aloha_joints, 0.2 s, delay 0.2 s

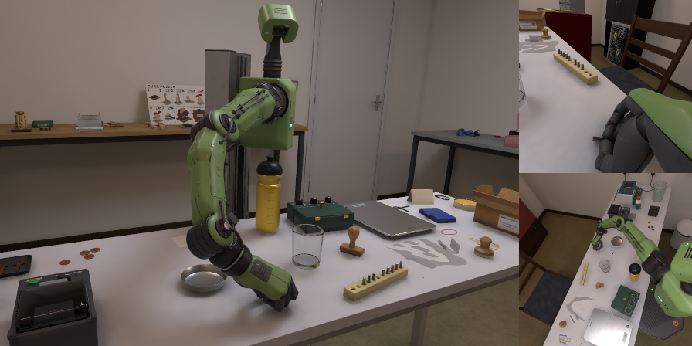R joints -51 81 44 65 102, 246 -631 740, 4 46 -89, 100 -8 0, 0, tips 18 37 105, 20 54 107, 7 44 66, -10 41 59. Torso joints 577. Base. Camera 403 -1352 1196, -27 93 -24, 96 28 4
[-0.896, 1.422, 0.775, 1.129, 1.780, 0.00, 0.018, 0.037, 0.105, 0.020, 0.054, 0.107, 0.007, 0.044, 0.066, -0.010, 0.041, 0.059, 0.577, 0.000, 0.000, 0.000]

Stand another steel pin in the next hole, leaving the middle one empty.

[-0.831, 1.453, 0.772, 1.172, 1.604, 0.00, 0.018, 0.038, 0.105, 0.019, 0.052, 0.106, 0.007, 0.044, 0.067, -0.010, 0.041, 0.059, 0.577, 0.000, 0.000, 0.000]
